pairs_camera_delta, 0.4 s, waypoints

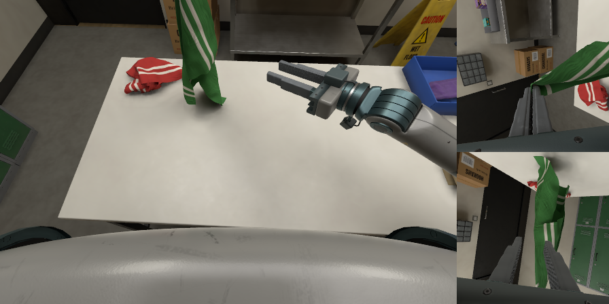R 124 -201 537, -74 -48 48, -65 67 -35, 40. L -101 -392 361, -6 -48 88, 4 88 48, 2. Base. Head 0 63. Camera 1461, 0 -45 -89

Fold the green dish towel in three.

R: position x=-1 y=+0 z=+0 rotation rx=+0.1 ry=+0.2 rz=-0.2 | L: position x=+0 y=+0 z=+0 rotation rx=+0.0 ry=+0.0 rz=+0.1 grip=-2 | base forward=+0 left=+0 turn_left=+0.0 | head pan=-0.2 tilt=-0.8
